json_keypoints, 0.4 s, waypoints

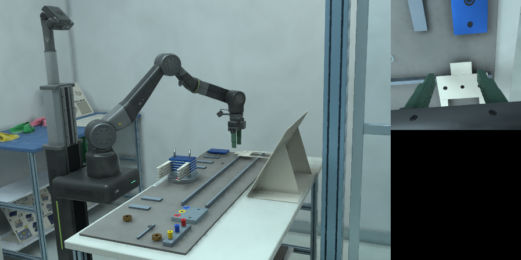R 526 454 74, -1 -1 -100, 0 100 -1, 64. Base. Camera 1189 -1470 585, -41 89 -21, 91 41 -4
{"arm": {"points": [527.0, 454.8, 194.3, 526.2, 411.6, 74.6, 526.5, 495.8, 73.9]}, "base": [0.0, 0.0, 0.000]}

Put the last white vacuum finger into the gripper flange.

{"arm": {"points": [529.4, 462.9, 192.0, 528.8, 420.8, 72.0, 529.8, 505.0, 72.0]}, "base": [-0.2, -0.6, 0.001]}
